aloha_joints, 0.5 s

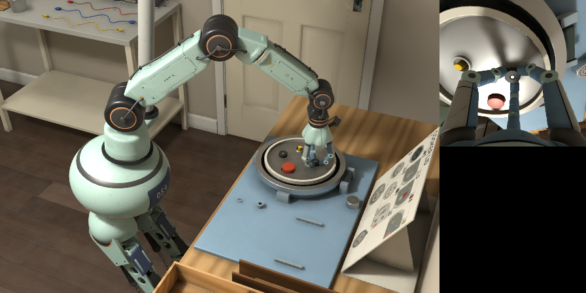R joints -21 39 84 -3 50 80, 526 204 919, 0 0 -100, 54 -84 0, 21, tips 0 -20 144, 18 6 146, -13 12 144. Torso joints 281. Base. Camera 844 -1206 2045, -34 73 -60, 92 40 -3
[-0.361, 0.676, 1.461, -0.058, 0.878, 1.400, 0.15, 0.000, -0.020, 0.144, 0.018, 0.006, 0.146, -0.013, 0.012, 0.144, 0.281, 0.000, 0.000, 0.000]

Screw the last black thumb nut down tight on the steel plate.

[-0.338, 0.669, 1.385, -0.051, 0.961, 1.441, 0.28, 0.000, -0.031, 0.145, 0.028, 0.014, 0.146, -0.025, 0.016, 0.145, 0.281, 0.000, 0.000, 0.000]
